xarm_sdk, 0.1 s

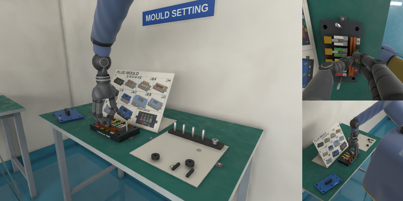R 594 -118 844, 1 0 -100, -95 -31 -1, 0, tips 0 -8 177, 15 8 178, -15 8 178. Base. Camera 378 -854 1136, 51 82 -26, 85 -53 -1
arm.set_servo_cartesian([594.3, -118.0, 843.6, -179.6, 0.1, -71.9])
arm.set_gripper_position(0)
arm.move_thumb(0.0, -8.2, 176.7)
arm.move_index(15.2, 8.2, 178.4)
arm.move_middle(-15.2, 8.3, 178.4)
base.move(0.0, 0.0, 0.0)

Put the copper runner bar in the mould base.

arm.set_servo_cartesian([594.3, -118.0, 844.2, -179.4, 0.1, -71.9])
arm.move_thumb(0.0, 10.0, 167.2)
arm.move_index(15.2, -7.1, 171.1)
arm.move_middle(-15.2, -5.8, 171.4)
